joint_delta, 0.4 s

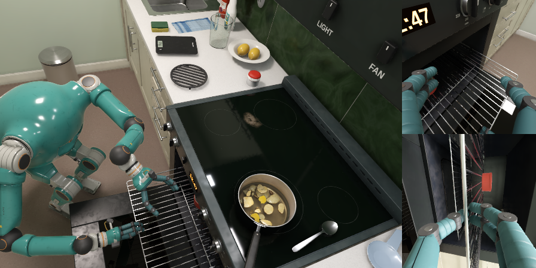R joints 46 50 -3 102 95 -32 -50, 649 -192 542, 67 71 -22, 15 17 97, 0, tips 0 -10 145, 12 8 146, -12 7 146. L joints 127 12 -39 68 15 -91 140, 743 -140 799, 82 -10 -57, -14 -99 -2, 104, tips 0 61 146, 12 -60 147, -12 -60 147. Torso joints 126. Camera 975 -590 1764, -18 63 -75, 92 38 10

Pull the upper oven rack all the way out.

R489503510504508496494499t500531479i500475486m500476486 L500500500499500500500500t500499500i500500500m500500500
